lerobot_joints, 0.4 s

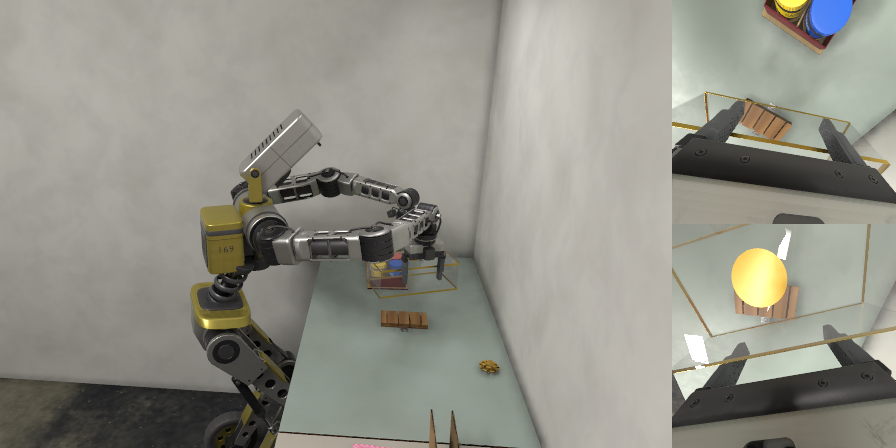R joints 105 44 -101 85 100 -90 -46, 504 -245 171, 0 0 -100, 100 -6 0, 104. L joints 104 -15 -108 40 116 -87 -40, 513 -95 170, 0 0 -100, 100 -6 0, 105. Torso joints 319. Base. Camera -274 -1658 938, 31 88 -35, 95 -32 2
{"right_j1.pos": 104.8, "right_j2.pos": 44.1, "right_j3.pos": -101.5, "right_j4.pos": 85.5, "right_j5.pos": 100.3, "right_j6.pos": -89.8, "right_j7.pos": -46.4, "right_grip.pos": 94, "left_j1.pos": 104.3, "left_j2.pos": -15.4, "left_j3.pos": -108.2, "left_j4.pos": 40.4, "left_j5.pos": 115.8, "left_j6.pos": -86.7, "left_j7.pos": -40.4, "left_grip.pos": 95, "t1.pos": 318.9, "forward.pos": 0.0, "left.pos": 0.0, "turn_left.pos": 0.0}

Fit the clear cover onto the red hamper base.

{"right_j1.pos": 104.9, "right_j2.pos": 44.0, "right_j3.pos": -101.4, "right_j4.pos": 85.6, "right_j5.pos": 100.4, "right_j6.pos": -89.8, "right_j7.pos": -46.4, "right_grip.pos": 94, "left_j1.pos": 104.3, "left_j2.pos": -15.6, "left_j3.pos": -108.2, "left_j4.pos": 40.3, "left_j5.pos": 115.9, "left_j6.pos": -86.7, "left_j7.pos": -40.4, "left_grip.pos": 95, "t1.pos": 319.0, "forward.pos": 0.0, "left.pos": 0.0, "turn_left.pos": 0.6}
